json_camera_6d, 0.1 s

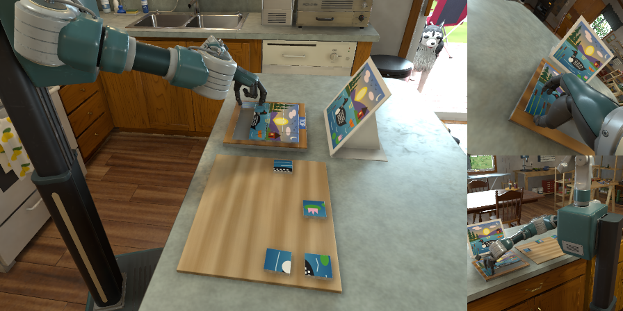R 60 -194 1129, 14 82 55, 98 -2 -21, 58, tips 15 10 124, 24 83 125, 6 84 126, -10 40 66, -22 39 60. Base. Camera 1472, -2 -81 -58
{"arm": {"position": [0.060, -0.194, 1.129], "rotation": [0.160, -0.568, 0.807, 0.977, -0.024, -0.210], "gripper": 0.058, "thumb": [0.015, 0.010, 0.124], "index": [0.024, 0.083, 0.125], "middle": [0.006, 0.084, 0.126], "ring": [-0.010, 0.040, 0.066], "little": [-0.022, 0.039, 0.060]}, "base": [0.000, 0.000, 0.000]}

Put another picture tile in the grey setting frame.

{"arm": {"position": [0.057, -0.200, 1.121], "rotation": [0.159, -0.570, 0.806, 0.979, -0.016, -0.205], "gripper": 0.058, "thumb": [0.015, 0.010, 0.124], "index": [0.024, 0.083, 0.125], "middle": [0.006, 0.084, 0.126], "ring": [-0.010, 0.040, 0.066], "little": [-0.022, 0.039, 0.059]}, "base": [0.000, 0.000, 0.000]}
